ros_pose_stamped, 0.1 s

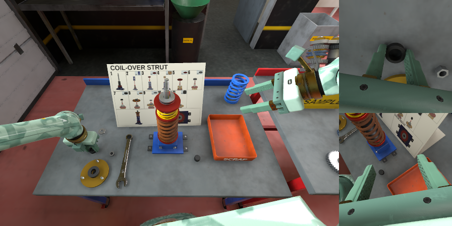R 399 -294 314, 41 57 -71, 82 -58 1, 70. L 477 279 16, 1 0 -100, -17 -98 0, 31. Base. Head -10 53. Camera 147 -13 644, 59 -11 -80, -17 -98 0
right_pose: {position: {x: 0.3994, y: -0.2939, z: 0.3145}, orientation: {x: -0.819, y: -0.427, z: -0.342, w: 0.172}}
right_gripper: {position: 0.0700}
left_pose: {position: {x: 0.4765, y: 0.2793, z: 0.0156}, orientation: {x: -0.996, y: 0.087, z: -0.004, w: 0.001}}
left_gripper: {position: 0.0309}
base: {forward: 0.0000, left: 0.0000, turn_left: 0.000}
head: {pan: -0.176, tilt: 0.924}

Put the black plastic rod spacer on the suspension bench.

right_pose: {position: {x: 0.3995, y: -0.2939, z: 0.3144}, orientation: {x: -0.819, y: -0.427, z: -0.342, w: 0.173}}
left_pose: {position: {x: 0.4768, y: 0.2793, z: 0.0152}, orientation: {x: -0.996, y: 0.087, z: -0.004, w: 0.001}}
left_gripper: {position: 0.0499}
base: {forward: -0.0001, left: 0.0000, turn_left: 0.000}
head: {pan: -0.173, tilt: 0.926}
